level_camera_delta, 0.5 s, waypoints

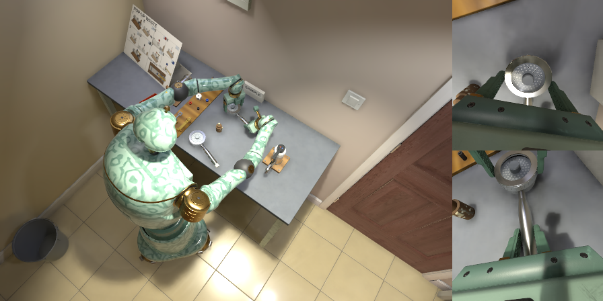R 166 1437 902, -41 79 46, 76 1 65, 26. L 83 1409 1001, -1 100 -1, 89 1 45, 90. Base. Camera 1456, 3 89 46, 100 -3 0

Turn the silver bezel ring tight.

R500500497500497500488 L498501505500618500496 B500500500
